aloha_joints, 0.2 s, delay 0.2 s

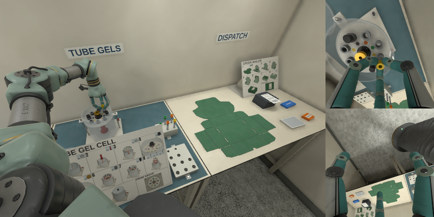R joints 6 115 19 106 -107 133 65, 308 -459 1346, 0 0 -100, 0 100 0, 142, tips 0 -82 147, 71 41 147, -71 41 147. L joints 99 73 -116 56 -106 92 5, 421 679 1045, 0 0 -100, 62 78 0, 12, tips 0 15 146, 12 -6 146, -12 -7 146. Torso joints 505. Base. Head 33 40. Camera 96 47 1549, 64 41 -65, 54 -84 0
[1.734, 1.282, -2.023, 0.979, -1.848, 1.614, 0.084, 0.08, 0.000, 0.015, 0.146, 0.012, -0.006, 0.146, -0.012, -0.007, 0.146, 0.100, 2.009, 0.337, 1.853, -1.859, 2.315, 1.133, 1.00, 0.000, -0.082, 0.147, 0.071, 0.041, 0.147, -0.071, 0.041, 0.147, 0.505, 0.000, 0.000, 0.000, 0.572, 0.700]

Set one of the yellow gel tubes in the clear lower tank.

[1.688, 1.279, -2.012, 0.972, -1.817, 1.568, 0.097, 0.00, 0.000, 0.004, 0.141, 0.001, 0.003, 0.140, -0.002, 0.001, 0.140, 0.101, 2.008, 0.336, 1.854, -1.860, 2.315, 1.133, 1.00, 0.000, -0.082, 0.147, 0.071, 0.041, 0.147, -0.071, 0.041, 0.147, 0.505, 0.000, 0.000, 0.000, 0.571, 0.700]
